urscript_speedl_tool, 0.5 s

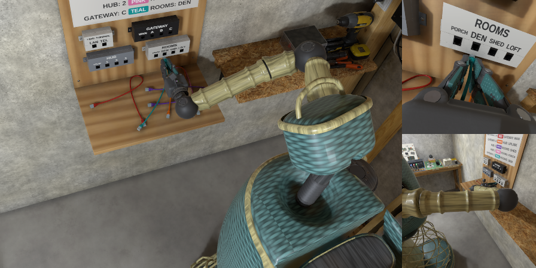R 14 1268 1184, -37 6 93, 93 0 37, 12. Base. Camera 2260, 10 82 56, 99 -12 0

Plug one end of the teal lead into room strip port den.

speedl(in_tool([-0.013, 0.000, -0.027, 0.00, 0.00, 0.00]), a=5)
rq_move(255)
set_base([0.000, 0.000, 0.000])
